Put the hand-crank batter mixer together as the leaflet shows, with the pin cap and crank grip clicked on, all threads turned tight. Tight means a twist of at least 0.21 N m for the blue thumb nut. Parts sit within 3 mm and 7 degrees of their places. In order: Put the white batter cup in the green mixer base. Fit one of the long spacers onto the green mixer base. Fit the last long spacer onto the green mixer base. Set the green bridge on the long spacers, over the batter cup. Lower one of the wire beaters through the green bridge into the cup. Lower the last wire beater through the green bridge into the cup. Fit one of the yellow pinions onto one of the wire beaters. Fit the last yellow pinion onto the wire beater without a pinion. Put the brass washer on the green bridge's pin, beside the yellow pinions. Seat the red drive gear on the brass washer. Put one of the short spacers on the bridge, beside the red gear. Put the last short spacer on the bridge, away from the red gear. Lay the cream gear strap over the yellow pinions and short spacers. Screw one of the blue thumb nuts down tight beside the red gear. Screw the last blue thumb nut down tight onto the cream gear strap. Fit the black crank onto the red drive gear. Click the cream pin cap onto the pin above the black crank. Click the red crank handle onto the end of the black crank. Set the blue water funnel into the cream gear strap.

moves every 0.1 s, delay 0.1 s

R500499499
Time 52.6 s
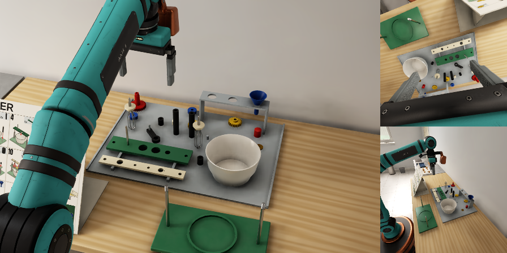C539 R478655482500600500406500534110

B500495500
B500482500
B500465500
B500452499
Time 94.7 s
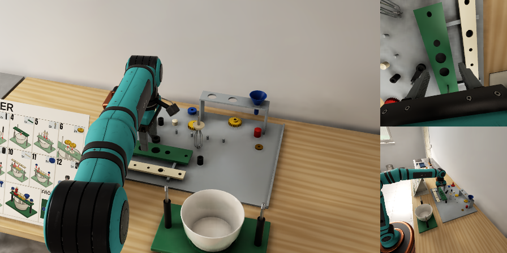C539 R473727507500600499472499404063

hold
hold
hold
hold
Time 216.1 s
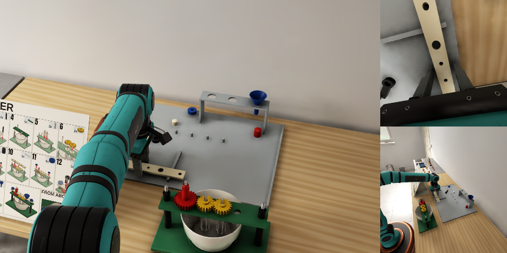C539 R469734489501600500472500404044

R500499499500500501460
R500499499500500501460
R500499499500500501461
hold
hold
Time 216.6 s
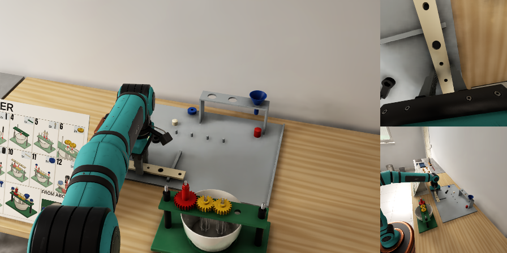C539 R469734489500600500472500404029

hold
R500490499
R500480499
R502462498
R505450493
R516446481
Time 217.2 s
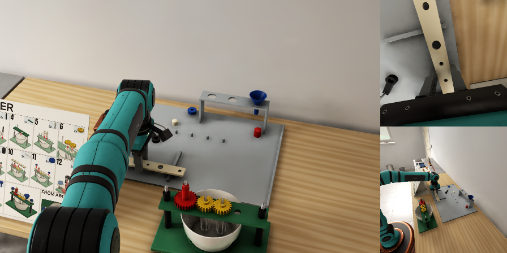C539 R469728489500600500472500404029

R527450467500499499500
R538457454
R543461448
R544464446500499500500
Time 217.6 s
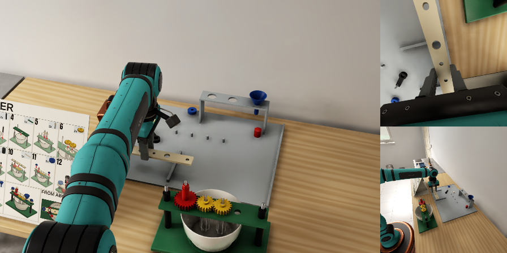C539 R478712479500600500473500404029

R545466446
R545467446
R545466445
R545466445499499499500
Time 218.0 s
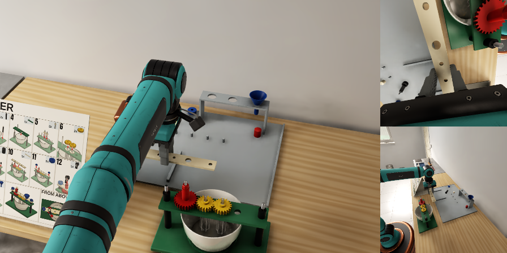C539 R492701461499600501474500404029

R545466445
R545466445
R544469446
R539480452
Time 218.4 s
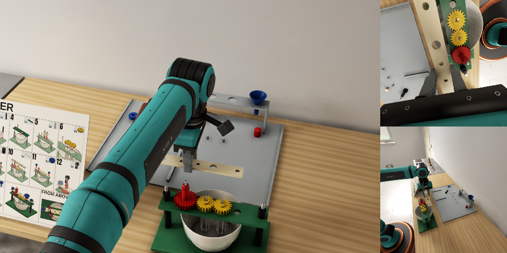C539 R505692446500600500475500403029

R532494460500499499500
R521508475
R511516487
R503514495
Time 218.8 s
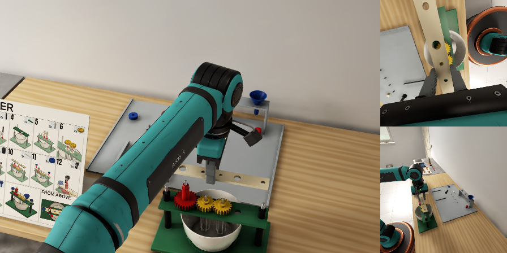C539 R516688432500600501475500403029

R500508498
hold
hold
hold
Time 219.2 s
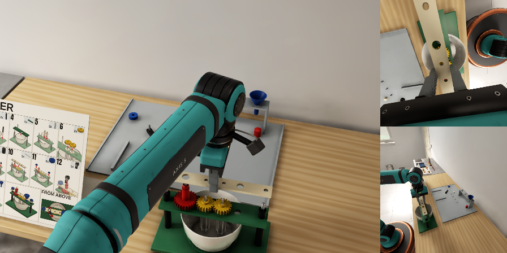C539 R517692431500600500476500403029

hold
hold
R499499500
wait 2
R499500499
R499503499499500500500
R499505499
R499506500
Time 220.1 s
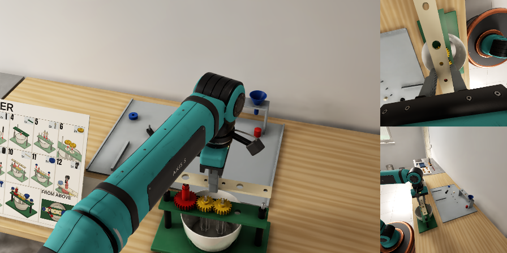C539 R516692431500600500476500403029

R500506500
R499506499
R500507499
R499507499
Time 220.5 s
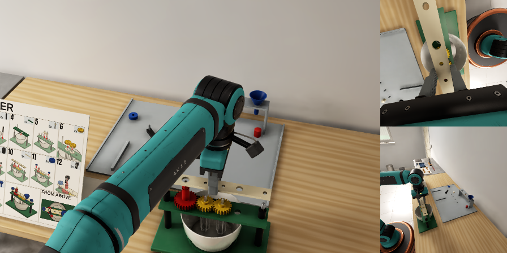C539 R516695431500600499476499403029

R500507499
R499506499
R500506499
R499506499
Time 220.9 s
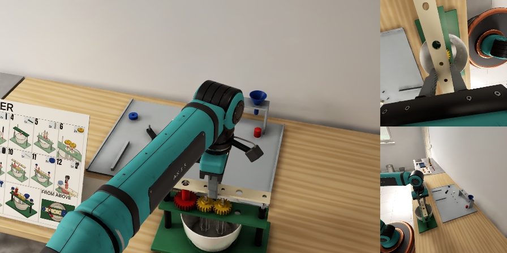C539 R516697431500600499476499403029

R500507499
R499507499
R500507499
R499506499
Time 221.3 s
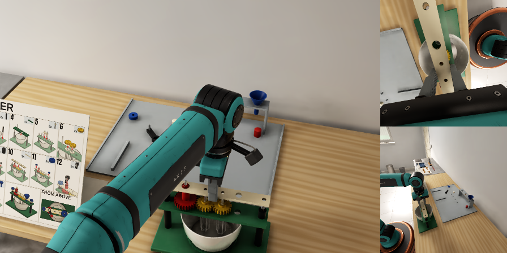C539 R516700431500600499476499403029

R500506499
R499506499
R500506499
R499507499
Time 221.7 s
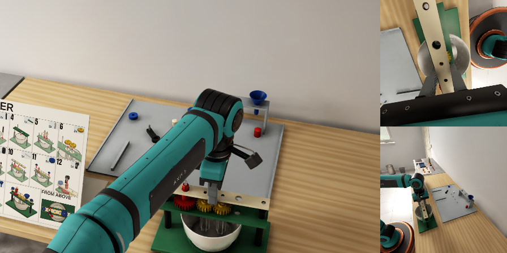C539 R516702431500600499476499403029

R500507499
R499507499
R500505499
hold
